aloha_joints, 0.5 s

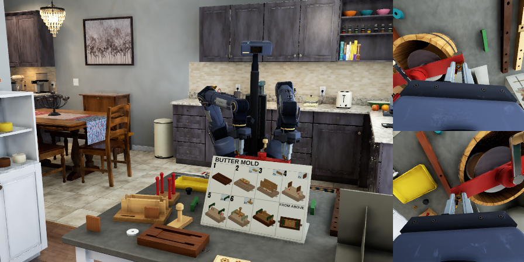R joints -15 48 27 64 -35 86 -108, 533 -6 242, 0 1 -100, 49 87 1, 16. L joints -27 42 -40 65 6 79 144, 568 221 241, 0 -1 -100, 51 86 -1, 16. Torso joints 481. Base. Camera 2261 247 669, -95 -26 -18, -26 97 0
[-0.477, 0.727, -0.706, 1.135, 0.106, 1.381, 2.506, 0.14, -0.260, 0.831, 0.466, 1.115, -0.619, 1.496, -1.888, 0.14, 0.481, 0.000, 0.000, 0.000]

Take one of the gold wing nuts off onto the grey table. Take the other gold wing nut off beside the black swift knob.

[-0.483, 0.698, -0.711, 1.097, 0.088, 1.443, 2.492, 0.00, -0.269, 0.813, 0.465, 1.063, -0.607, 1.559, -1.893, 0.00, 0.481, 0.000, 0.000, 0.000]
